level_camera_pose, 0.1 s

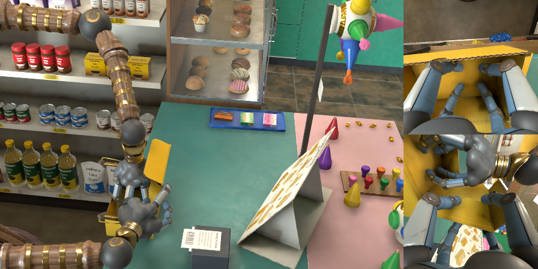R -110 985 1118, 27 13 95, 65 -75 -8, 66, tips 0 -43 179, 47 0 180, -1 42 179, -42 0 179. L -187 1119 1240, -1 100 1, -58 -1 81, 56, tips 0 38 179, 38 1 179, -1 -38 179, -38 0 179. Base. Camera 1140, 2 56 83, 100 -3 0
R473746530527513595565425492066t500500500i500500500m500500500r500500500 L453780560499600501442499581056t500500500i500500500m500500500r500500500 B500500500

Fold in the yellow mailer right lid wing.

R474745530529507596552415491065t500501499i496500499m501500500 L453782560499600503442497582064i503498502m505493503
